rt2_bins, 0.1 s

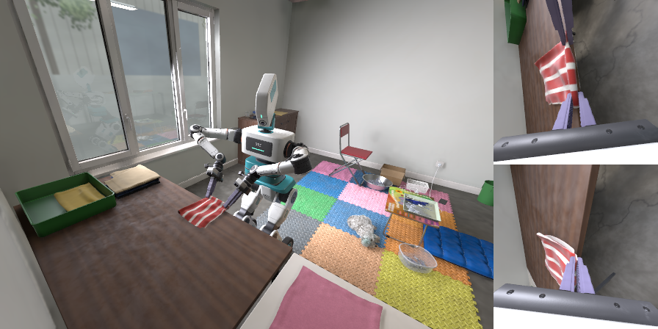R 483 -116 780, 70 27 -67, -69 0 -72, 6. L 483 34 778, 69 -26 -67, -70 0 -72, 14. Base. Camera 1193 696 1478, -73 -55 -41, -61 79 3

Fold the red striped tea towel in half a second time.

0 129 128 128 128 128 128 214 128 128 128 128 128 129 235 128 128 128
